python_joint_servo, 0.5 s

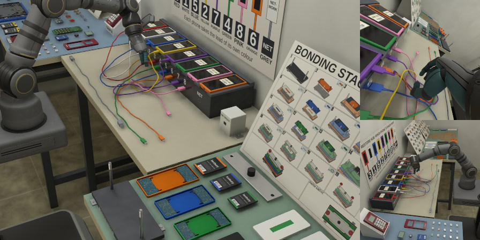R joints -22 29 -8 82 -32 82 135, 520 14 94, 21 -4 -98, -32 -95 -3, 11, tips 15 23 90, 14 56 91, 5 36 62. Torso joints 474. Base. Camera -89 -1355 802, 41 74 -54, 88 -47 2
arm.servo_j([-0.382, 0.512, -0.144, 1.427, -0.554, 1.434, 2.359])
arm.gripper.move(0.011)
arm.move_thumb(0.015, 0.023, 0.090)
arm.move_index(0.014, 0.056, 0.091)
arm.move_middle(0.005, 0.036, 0.062)
torso.move(0.474)
base.move(0.000, 0.000, 0.000)

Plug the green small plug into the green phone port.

arm.servo_j([-0.219, 0.437, -0.288, 1.647, -0.455, 1.394, 2.529])
arm.move_index(0.014, 0.056, 0.092)
